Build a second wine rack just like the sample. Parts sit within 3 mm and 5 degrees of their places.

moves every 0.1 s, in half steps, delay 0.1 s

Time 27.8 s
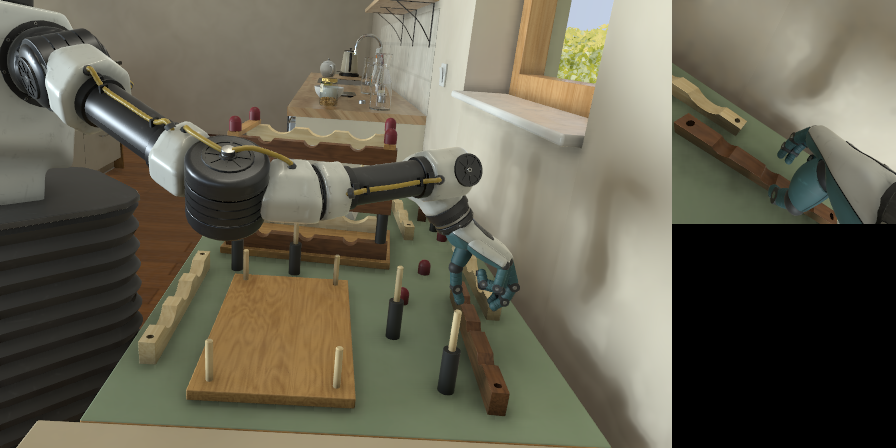C519 R561592445500600499600500495038t515520624i524573625m506573625r490540566l479539560e469541405

R497500499
R501500495502500499500
R504502491
R502502492
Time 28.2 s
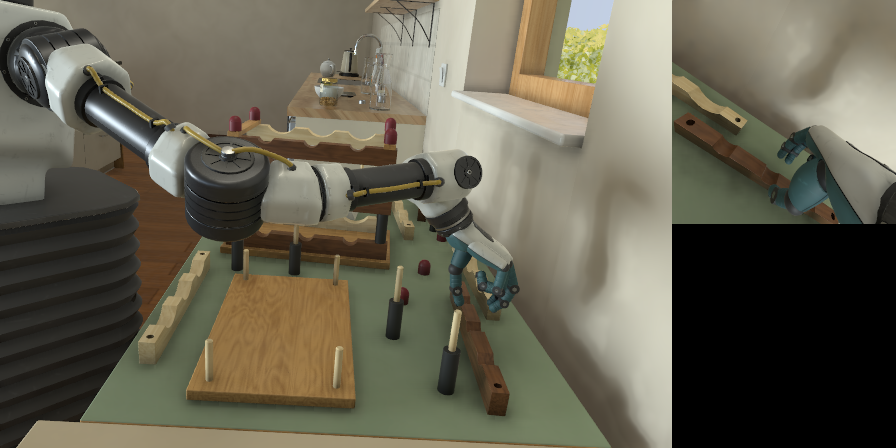C519 R562593445500600500600500495038t515520624i524573625m506573625r490540566l479539560e468541405

hold
hold
R497496499
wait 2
R497498499
R496512500
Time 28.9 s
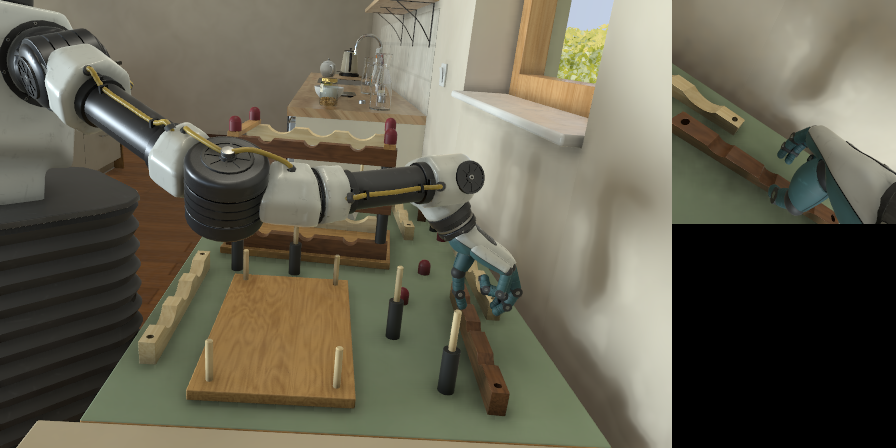C519 R562594444500600500600500495038t515520624i524573625m506573625r490540566l479539560e468541405

R496530500
R496548500
R498552501
R498548501
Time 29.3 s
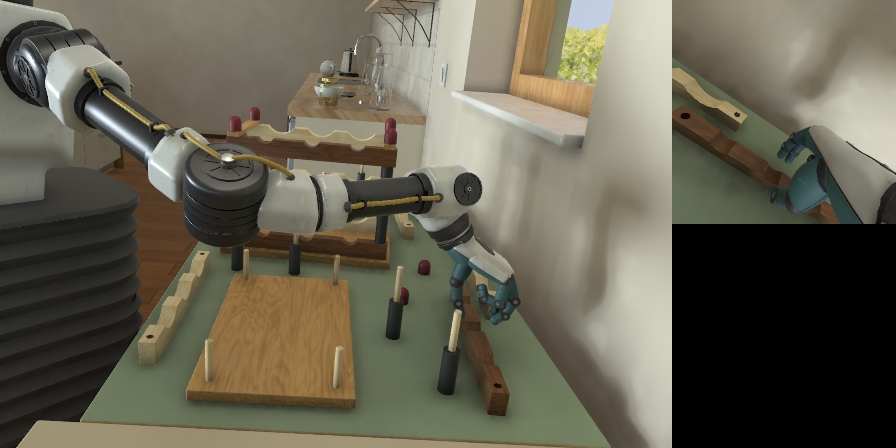C519 R562599444500600500600500495038t515520624i524573625m506573625r490540566l479539560e468544406

R498534501
R496522500
R496514500
hold
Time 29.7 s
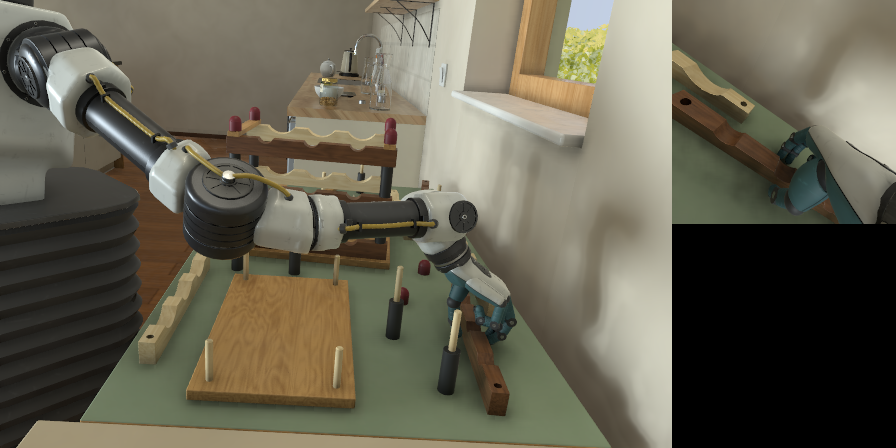C519 R562607444500600500600500495038t515520624i524573625m506573625r490540566l479539560e467549408

hold
hold
Rt500505500i500496500m500495500
hold
Rt500505500i500496500m500495500
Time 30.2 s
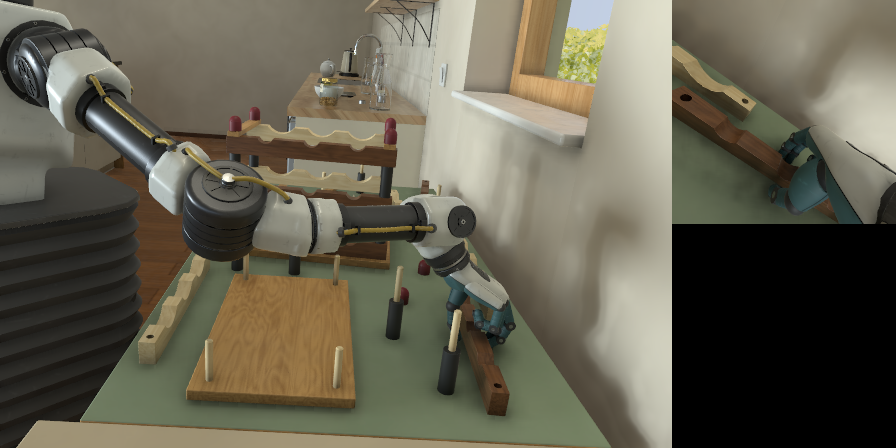C519 R562608444500600500600500495036t515521624i524573625m506572625r490540566l479539560e467549408

Rt500504500i500496500m500495500
Rt500503500i500496500m500495500
Rt500503500i500496500m500495500
Rt500504500i500496500m500499499
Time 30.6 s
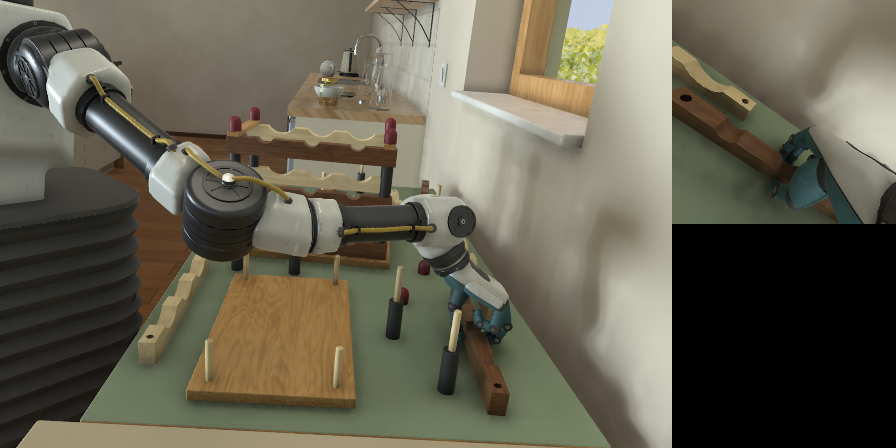C519 R562608444500600500600500495024t515527624i524567625m506566626r490540566l479539560e467549408

Rt500499500i500496500
Ri500498500
Rt500506498i500498499m500495499r500500499l500500499
Rt501515496i499496498m500493498r500500497l500500497
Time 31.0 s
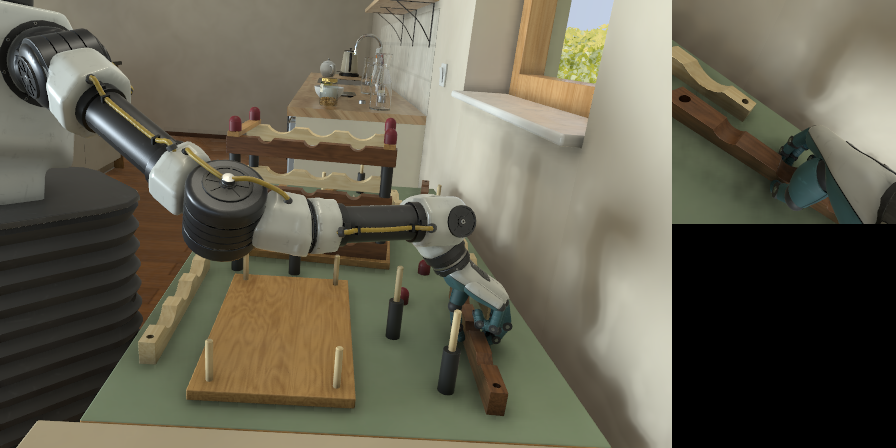C519 R562608444500600500600500495023t515527624i524564626m506565625r490540566l479539560e467549408

Rt501519495i499493498m500491498
Rm500492497r500500497l501500497
Rt501516495i499493498r500500497l501500497
Rr500500497
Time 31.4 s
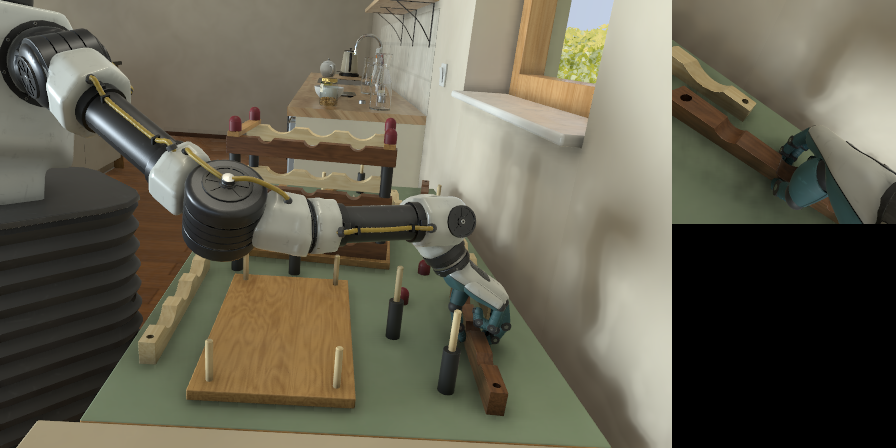C519 R562608444500600500600500495019t515529624i524564625m507563625r490540562l479539556e467549408

Rr500500497l500500498
Rr500500497l500500498
hold
Rr499498499l500500498
hold
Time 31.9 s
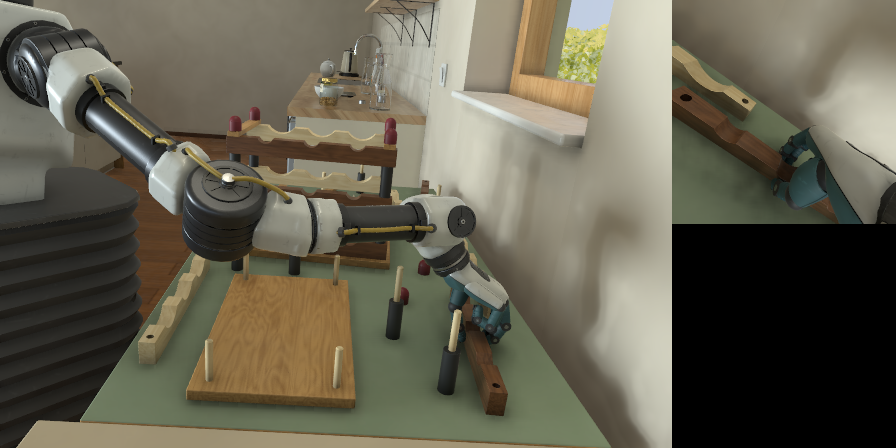C519 R562608444500600500600500495019t515529624i523563625m507563625r490539558l479539552e467549408

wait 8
R498472501
R498446504
R498414515
R495394526498498501500
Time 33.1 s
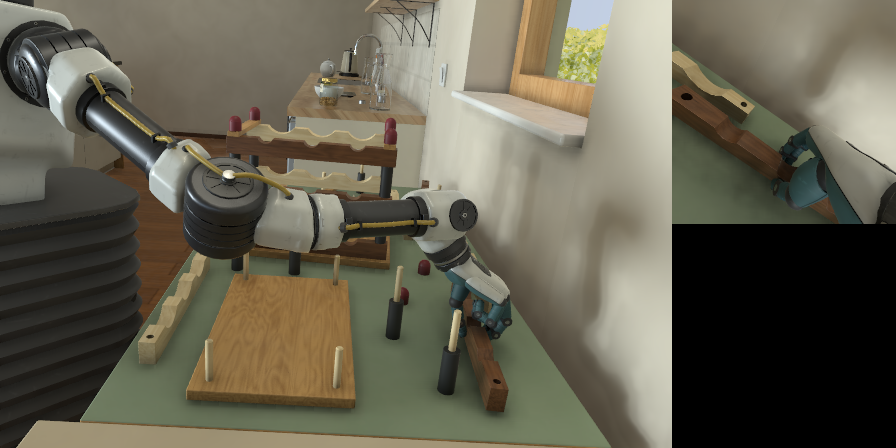C519 R562605444500600500600500495019t515529624i523563625m507563625r490538558l479539552e467547407

R493380535
R491378536500496500500
R489388532
R486402527500496500500
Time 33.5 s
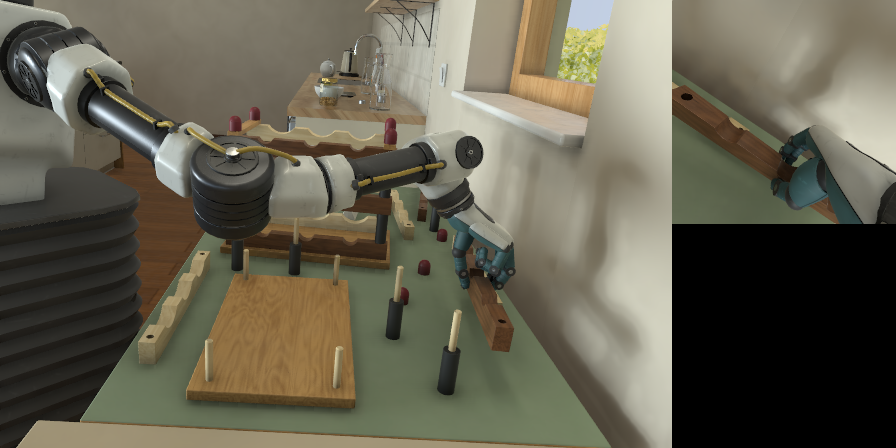C519 R562584450500600500600500496019t515529624i523564625m507563625r490538558l479539552e470541407

R487422522
R489442516
R492466510
hold
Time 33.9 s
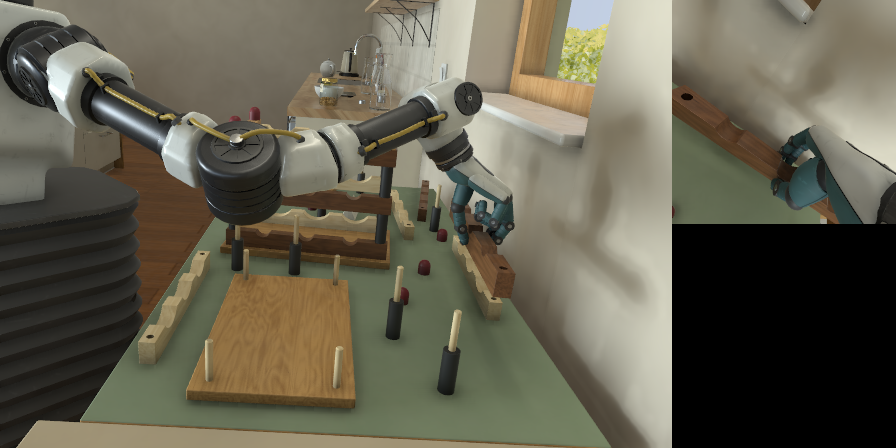C519 R560569455500600499600500498019t515529624i523564625m507563625r490538558l479539552e472537408

hold
hold
R497494499501500497500
B499501500
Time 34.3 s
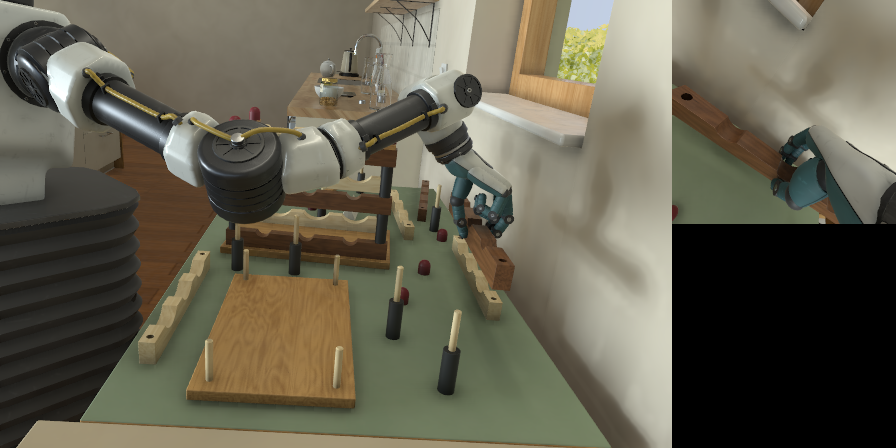C519 R560567455500600500600500498019t515529624i523564625m507563625r490538558l479539552e473537409

B496503500
B488508500
B479514500
B470520500
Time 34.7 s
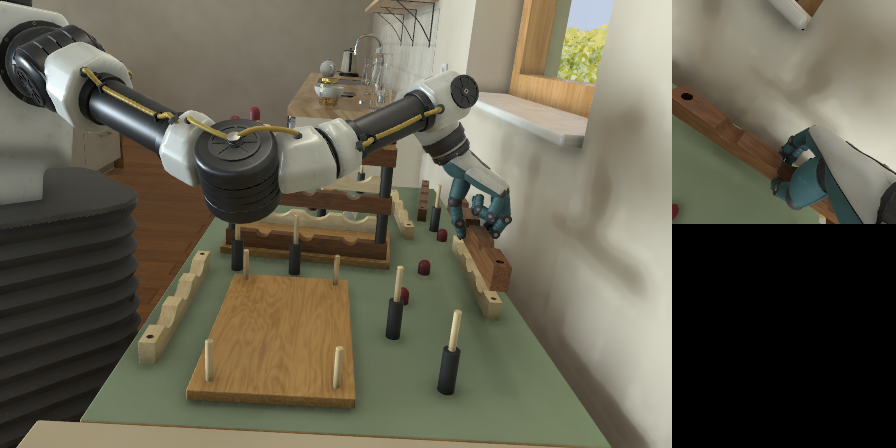C519 R558568455500600500600500497019t515529624i523564625m507563625r490538558l479539552e470536407

B462525500
B456529500
R496496498500500500500 B451532500
R500498500 B447535500
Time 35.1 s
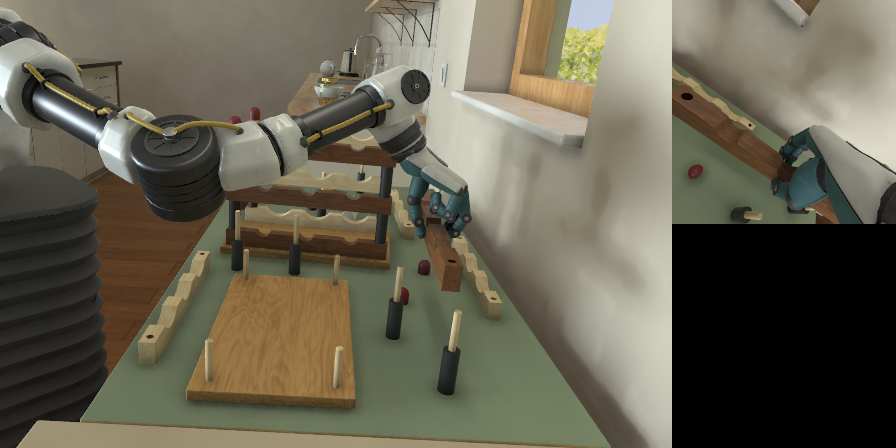C519 R539567451501600500600499498019t515529624i523564625m507563625r490538558l479539552e452536403

B444537500
B442538500
B442538500
B443537500
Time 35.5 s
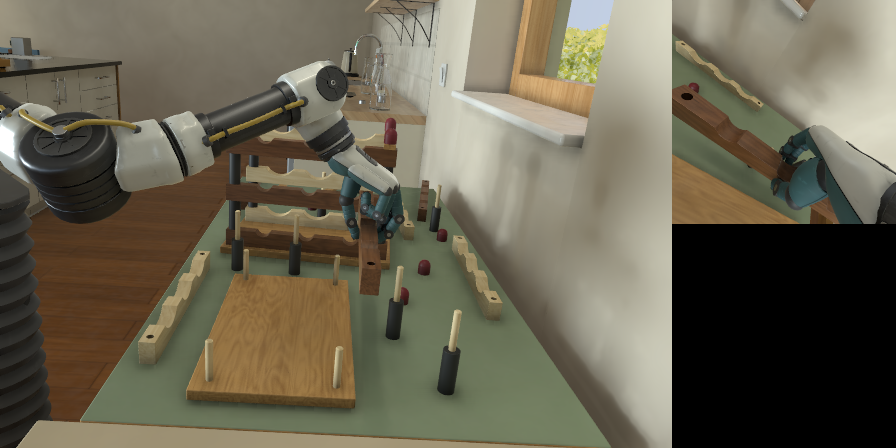C519 R512567445501600500600499498019t515529624i523564625m507563625r490538558l479539552e425536398

B447535500
B451533500
B456529500
B463524500
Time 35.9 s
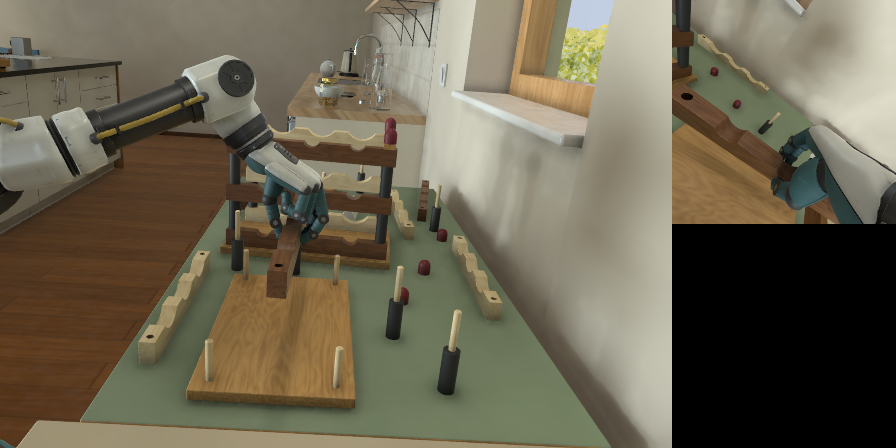C519 R484567439501600500600499498019t515529624i523564625m507563625r490538558l479539552e397537393

B471519500
B479514500
B488508500
hold
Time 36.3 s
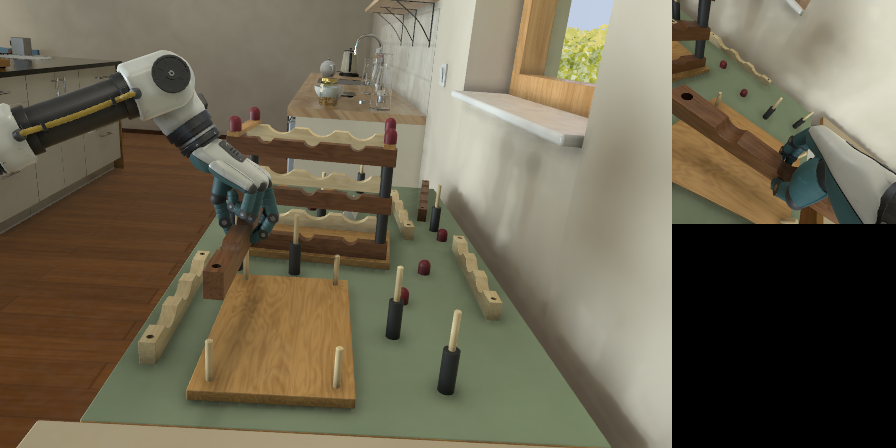C519 R469567436501600500600499498019t515529624i523564625m507563625r490538558l479539552e382537389

hold
R498512513 B500500500
R490524522500498500500
R480540533500496500500
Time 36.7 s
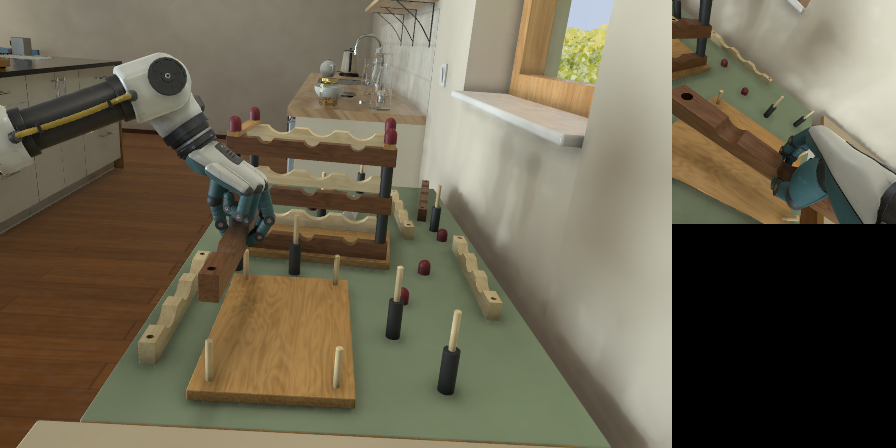C519 R468569436500600500600500498019t515529624i523564625m507563625r490538558l479539552e381537389

R479546536500496500500
R484548535
R489538528500498500500
R490522518
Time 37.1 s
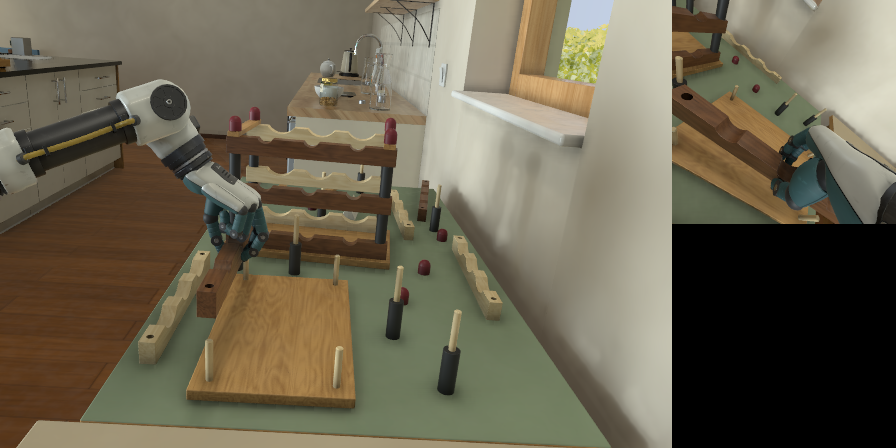C519 R465578443500600500600500500019t515529624i523564625m507563625r490538558l479539552e380543392

R492510510500498500500
hold
hold
hold
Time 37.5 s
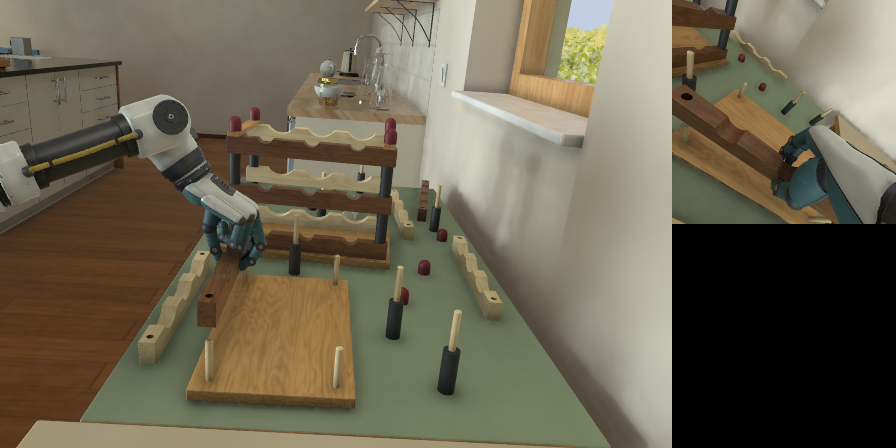C519 R464582445500600500600500501019t515529624i523564625m507563625r490538558l479539552e379546393

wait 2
R496506500
R495516499499498498500
R495524499
R495524499
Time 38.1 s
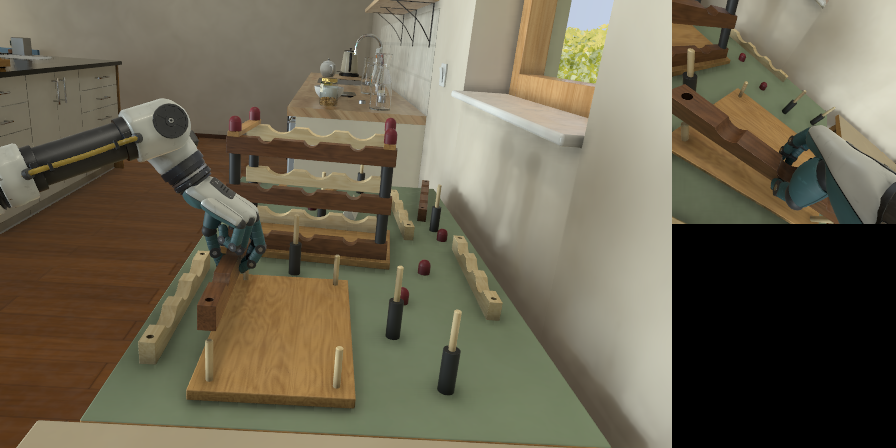C519 R464584445500600500600500501019t515529624i523564625m507563625r490538558l479539552e379546393

R496518500499500498500
R496512500
R497508499
R497508499
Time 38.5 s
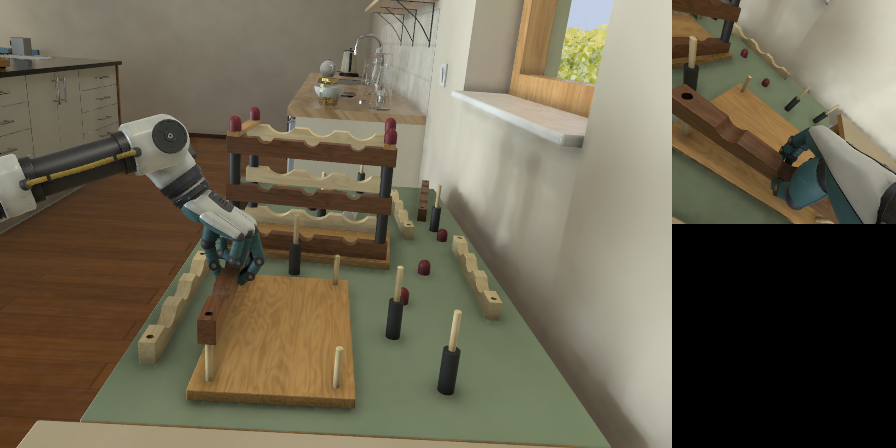C519 R464588445501600499600499502019t515529624i523564625m507563625r490538558l479539552e378548393

R497506499
R497504502
hold
R497498499
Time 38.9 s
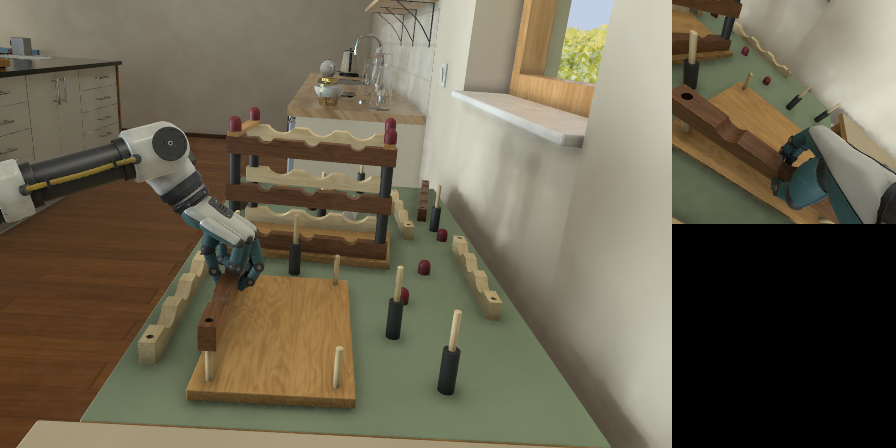C519 R464590445501600499600499502019t515529624i523564625m507563625r490538558l479539552e378549393

hold
hold
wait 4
R497492499
hold
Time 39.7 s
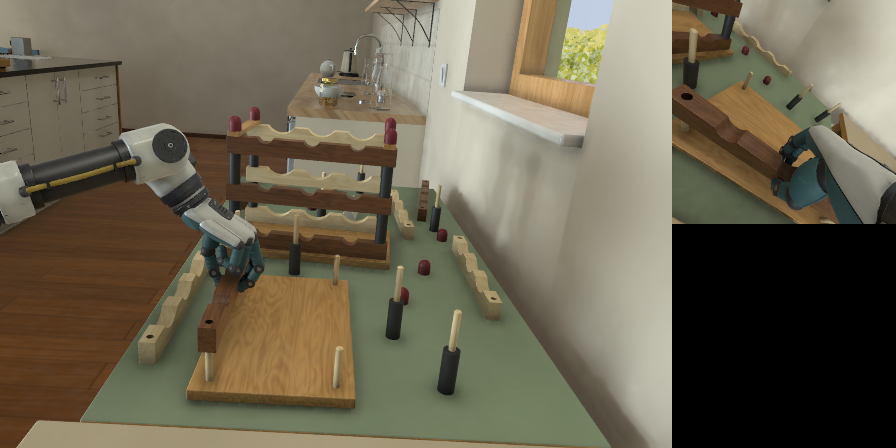C519 R464591445501600499600499502019t515529624i523564625m507563625r490538558l479539552e378549393

hold
hold
R497506499
R497516499
R497532499
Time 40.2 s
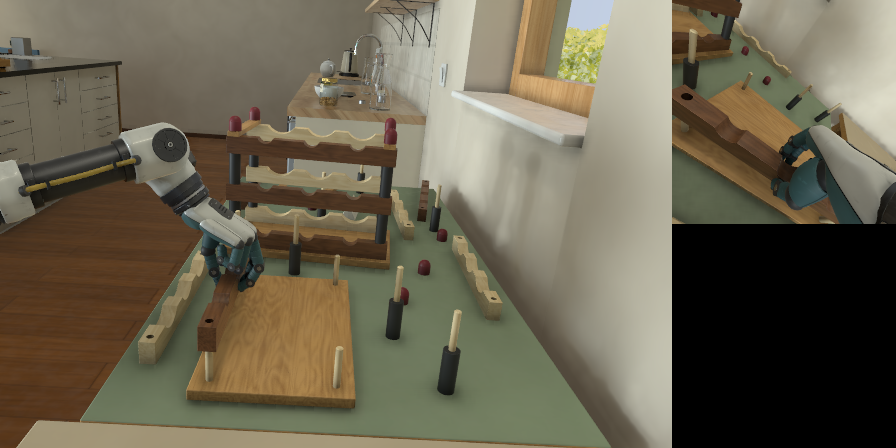C519 R464591445501600499600499502019t515529624i523563625m507563625r490538558l479539552e377549393

R497540499
R496544500498500501500
R497538499
R497528499
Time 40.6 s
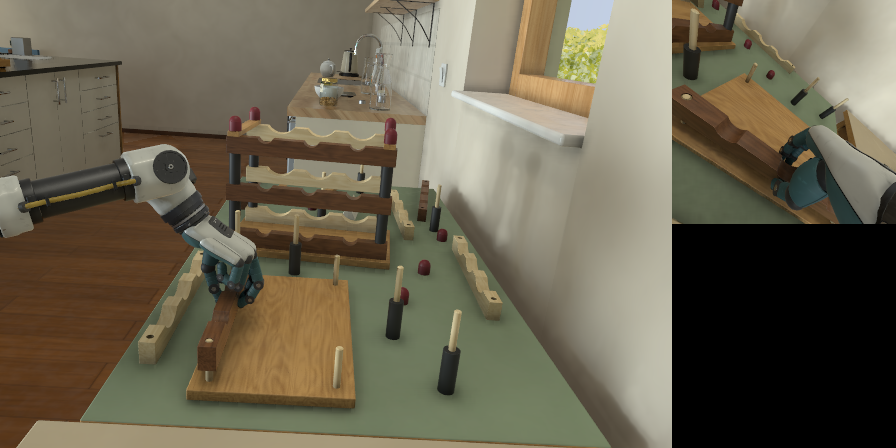C519 R464599445501600499600499502019t515529624i523563625m507563625r490538558l479539552e376552394

R497516499
R497506499
R497502499
hold
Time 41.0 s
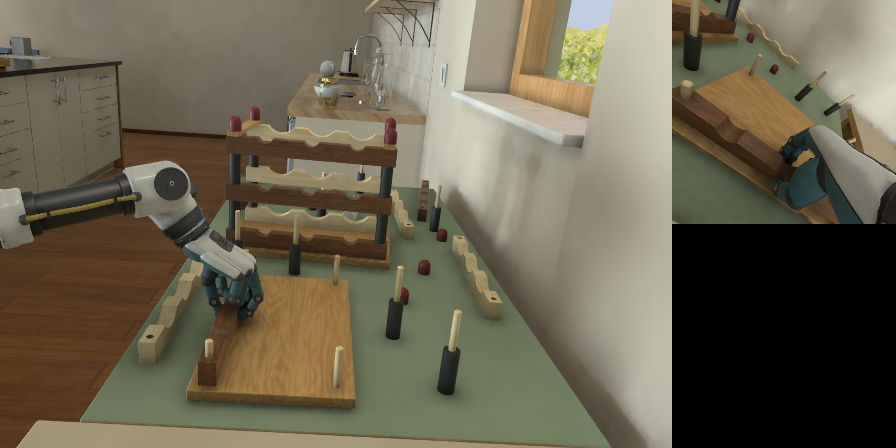C519 R464604445501600498600499502019t516529624i523563625m507563625r490538558l479539552e376555395

hold
R497498499t500508498i500497499m500496499
Rt500499500i500499500m500499500
Rt500498500i500502500m500502500
Rt500496500i500504500m500504500
R497498502t500492500i500509500m500510500r500500502l500500502
R497496502r500501505l500501504
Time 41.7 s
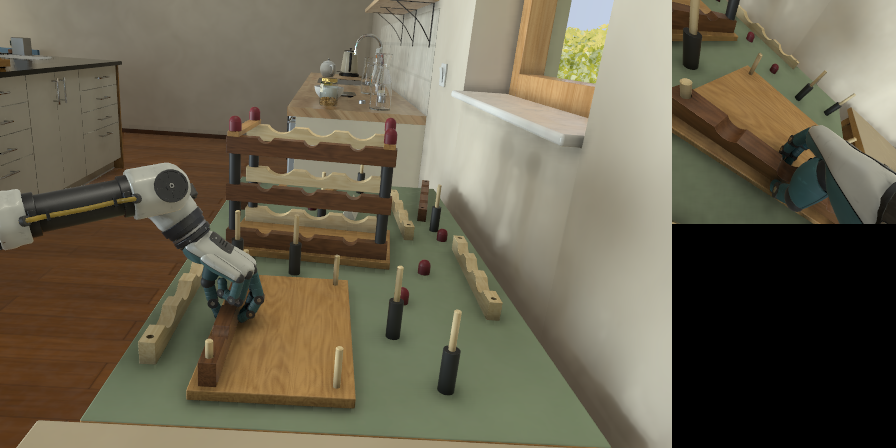C519 R464604444500600498600500502024t516526624i524566625m507565625r490538558l479539552e375555395

Rt500496500m500505500l500500504
Rl501499503
Rr500500502l501499503
Rr500501502
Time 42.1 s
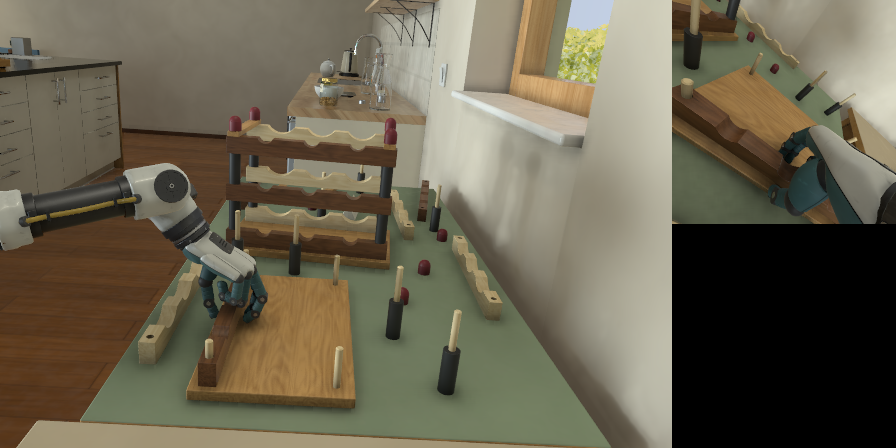C519 R464604445500600498600500502038t515520624i524573625m507574625r490539563l479538557e375555395

R497492499
R497488499r500501501l500500501
R497478499r500501501
R498466501
R486450508l500501501
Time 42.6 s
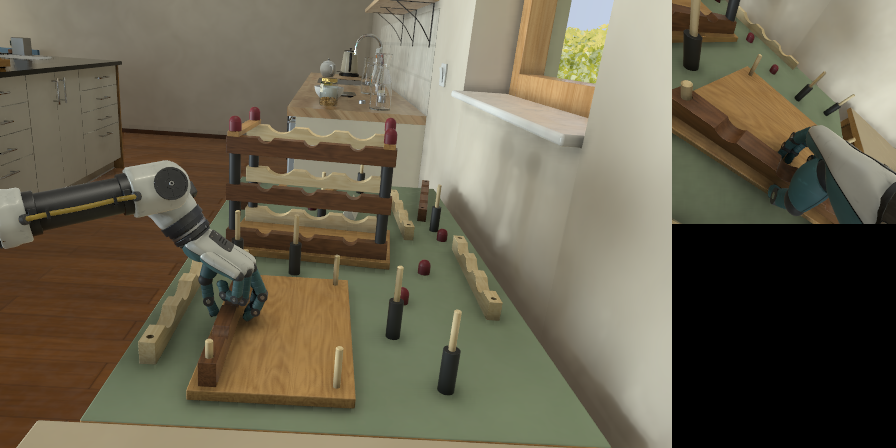C519 R464603445500600498600500502038t515520624i524573625m507574625r490540565l479538559e376554395

R469436523
R448438538500502500500
R430450551
R419474555501502502500
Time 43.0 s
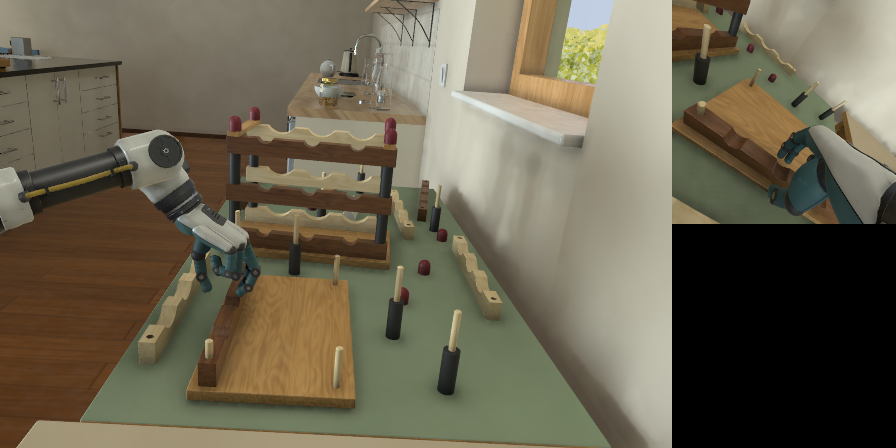C519 R459593448501600498600499501038t515520624i524573625m507574625r490540566l479539560e376551393

R418496553
R427512546504500502500
R443516536
R459514525501502502500
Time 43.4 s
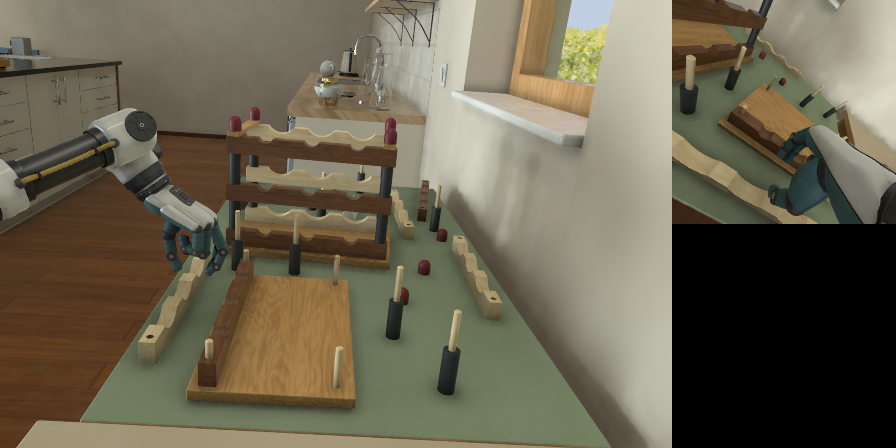C519 R444591459500600499600500501038t515520624i524573625m507574625r490540566l479539560e375554392

R474508515
R485502506
hold
hold
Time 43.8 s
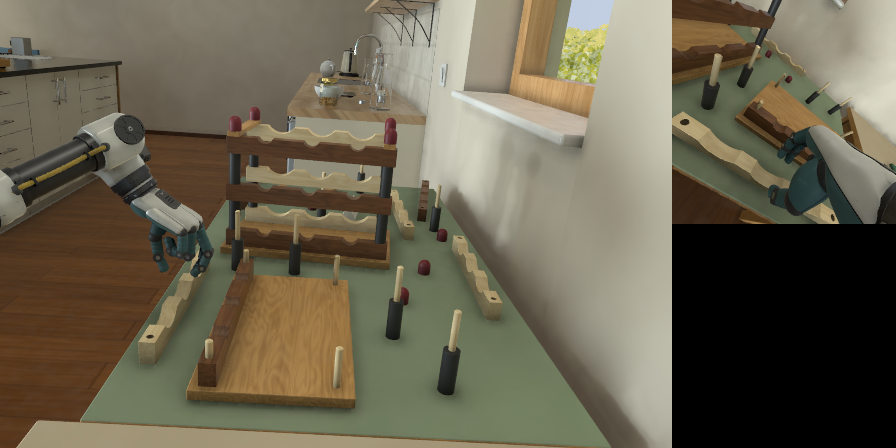C519 R439594462500600500600500500038t515520624i524573625m507574625r490540566l479539560e373557394

hold
R498514501
R497532502
R494550501502498499500
R494552501
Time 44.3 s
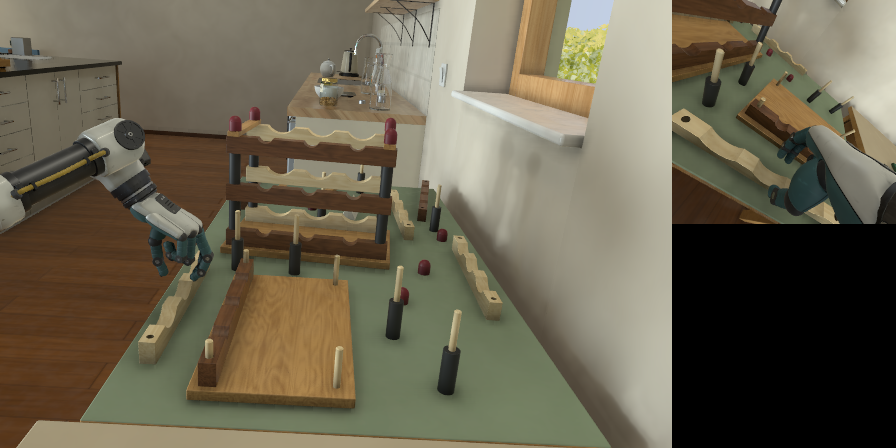C519 R439597462499600500600501500038t515520624i524573625m507574625r490540566l479539560e372559394

R496546500
R498534501
R498522501
R497514499
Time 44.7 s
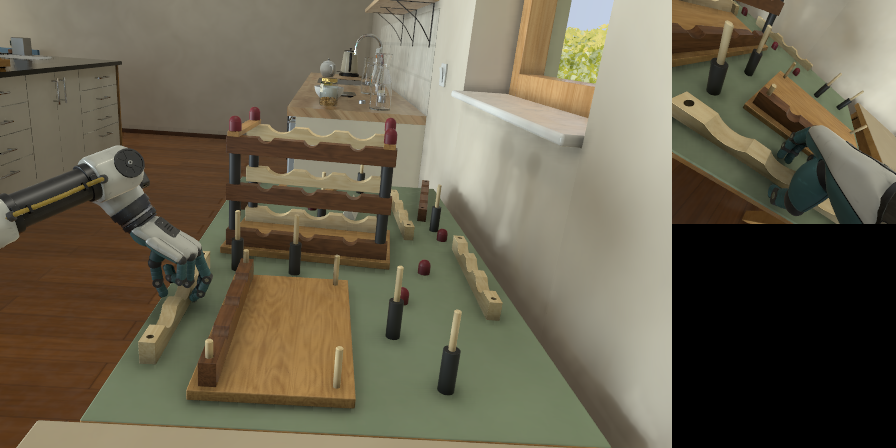C519 R438606462500600501600500501038t515520624i524573625m507574625r490540566l479539560e369563394

hold
hold
R498496501
hold
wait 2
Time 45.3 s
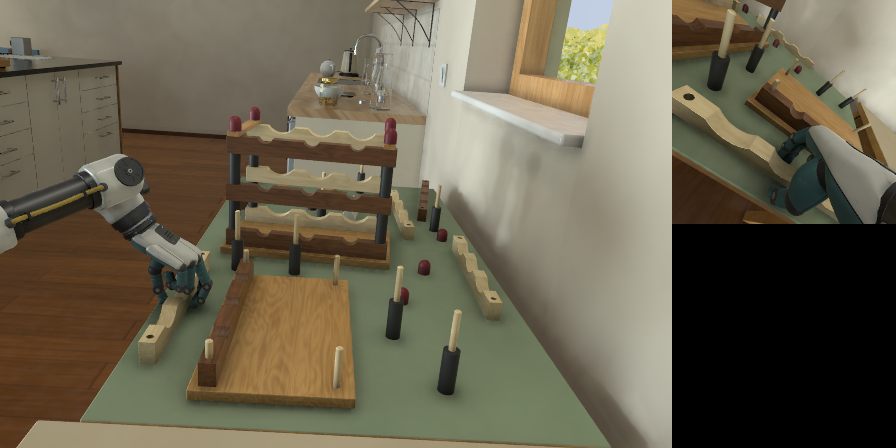C519 R438609462500600500600500501038t515520624i524573625m507574625r490540566l479539560e369564395

Rt500504500i500496500m499495500
hold
Rt499504500i500496500m500495500
Rt499503500i500496500m500495500
Rt500503500i500496500m500495500
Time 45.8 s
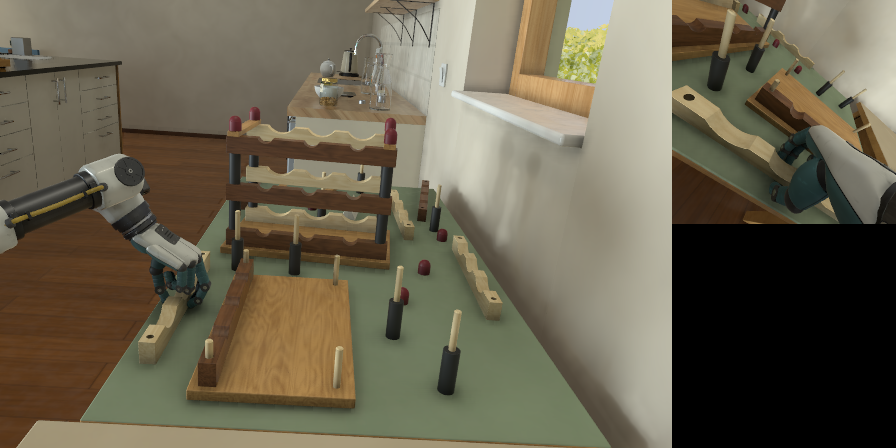C519 R438609462500600501600500500029t515524624i524569625m506568625r490540566l479539560e369564395

Rt500503500i500496500m500500499
Rt500503500i500496500
Rt500504500i500496500m500502500
Ri500500501
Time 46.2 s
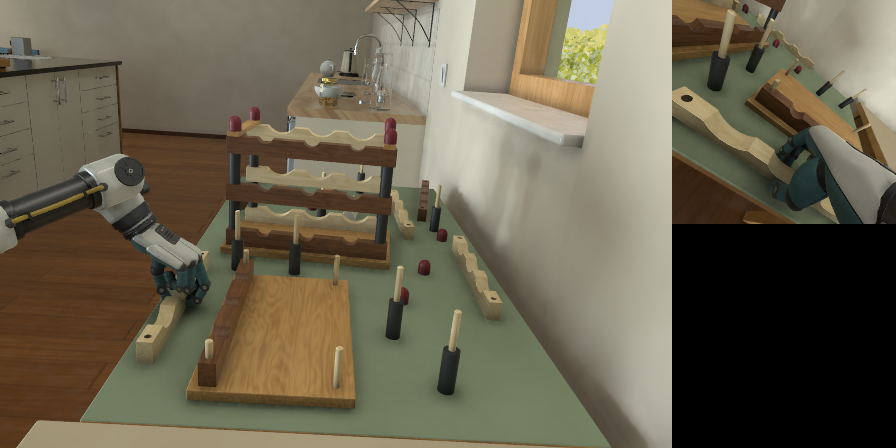C519 R438609462500600501600500500023t515527624i524564626m506567625r490540566l479539560e369564395

Rt500503499i500498499m500499500
Rt501509497i499495498m500495498r500500498l500500498
Rt501515496i499491497m500493498r500500497l501500497
Rt501515496m500494498r500500497
Ri498490497m500494498r500500497l501501497
Rt501515496r500500497
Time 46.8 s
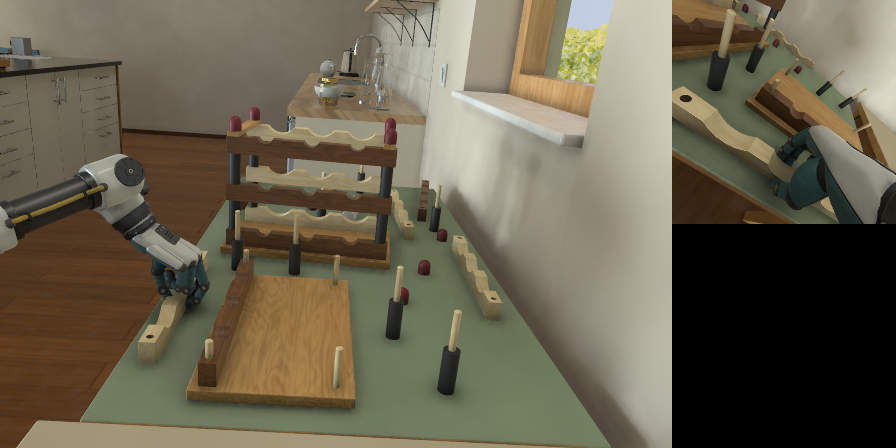C519 R438609462500600501600500500019t515530624i524564625m506565624r490540563l479539557e369564395

Rr500500497l500500498
Rt502515496i499490497r500500497l500500498
hold
Rr500498499l500501498
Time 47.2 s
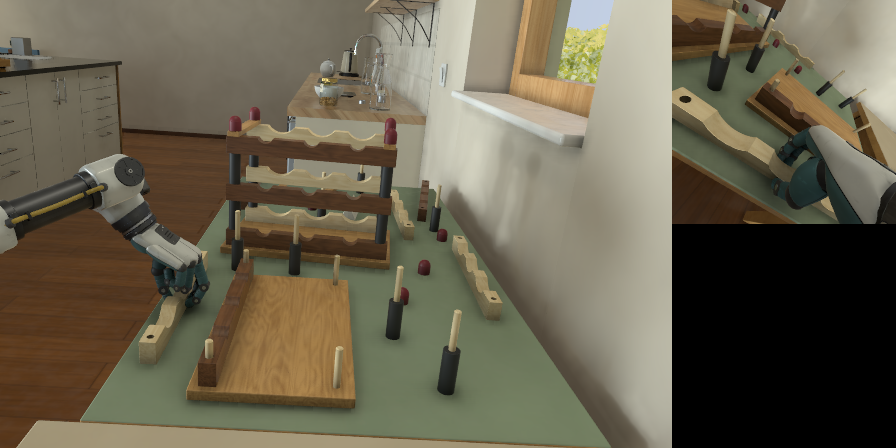C519 R438609462500600501600500500019t515530624i524564625m507565624r490540559l479540554e369564395

hold
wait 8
R499472498
R501446497498498501500
R512412488498490501500
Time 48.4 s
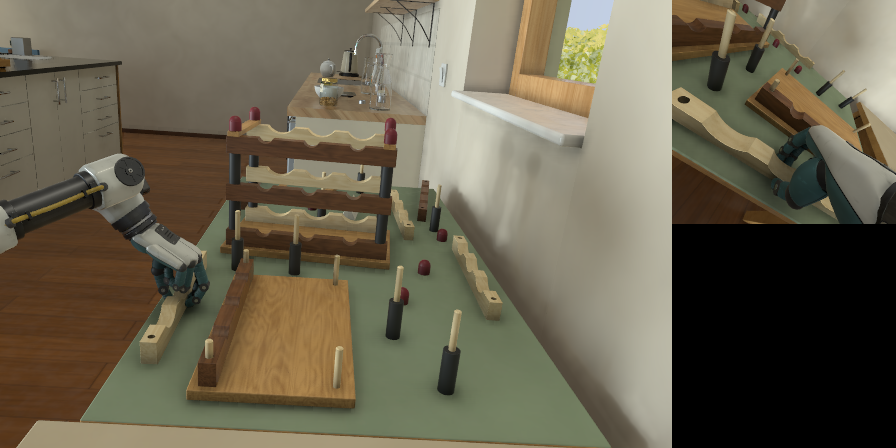C519 R438608462500600500600500500019t515530624i524564625m507565624r490538559l478541552e369563394

R521394481497482502500
R526392473497478502500
R524402474498480504500
R517420478499484503500
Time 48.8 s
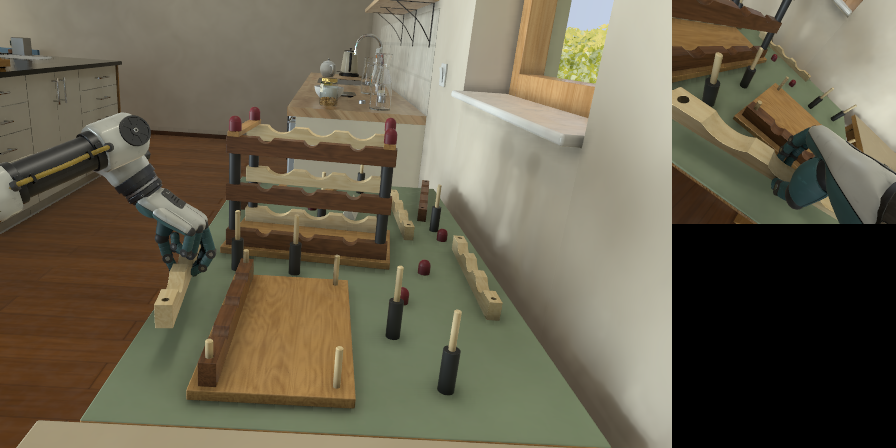C519 R442590459499600498599501510019t515530624i524564625m507565624r490538559l478541552e375551390

R511440484500488500500
R504466491500492500500
hold
R497494499
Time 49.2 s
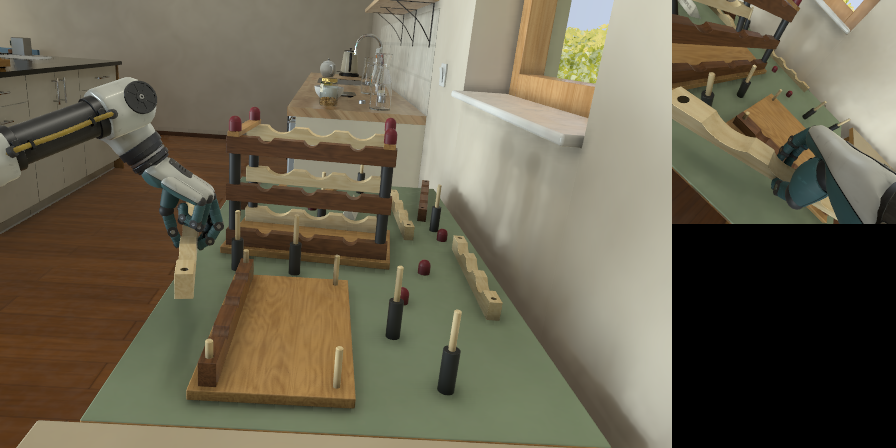C519 R445579455498600498598503519019t515530624i524564625m507565624r490538559l478541552e377542386

hold
hold
B502499499
B507497495
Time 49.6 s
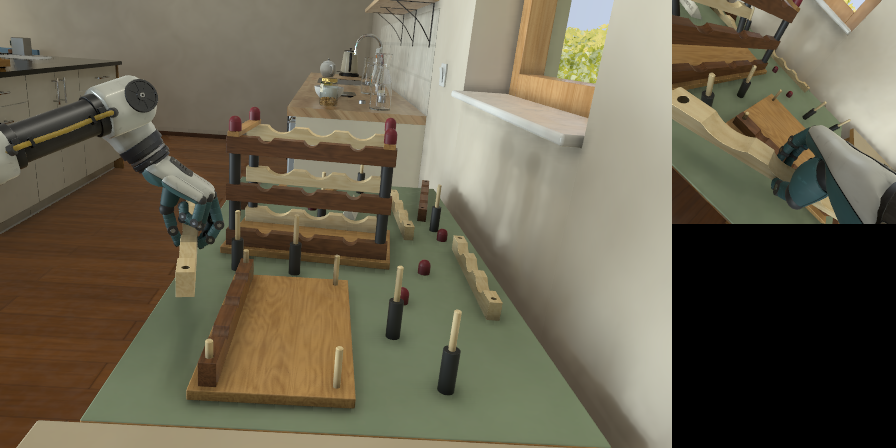C519 R445578455497600498598503519019t515530624i524564625m507565624r490538559l478541552e377541386

B515494490
B524491484
B532488480
B537485476
